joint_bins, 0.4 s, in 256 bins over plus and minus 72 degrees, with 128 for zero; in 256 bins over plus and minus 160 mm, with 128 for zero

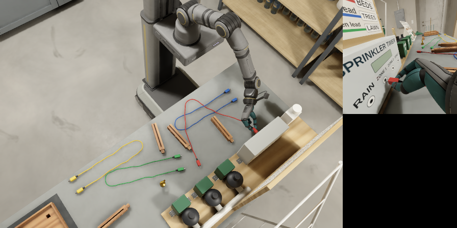R joints 1 55 7 90 69 -49 29, 655 -81 61, 83 -5 -55, -5 -100 0, 3, tips 13 28 104, 14 49 105, 5 38 52. Torso joints 564. Base. Camera 809 -771 1350, -32 30 -90, 63 78 4

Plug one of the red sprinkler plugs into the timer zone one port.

128 129 128 125 130 128 125 0 130 128 128 128 128 128 128 128 128 128 128 128 128
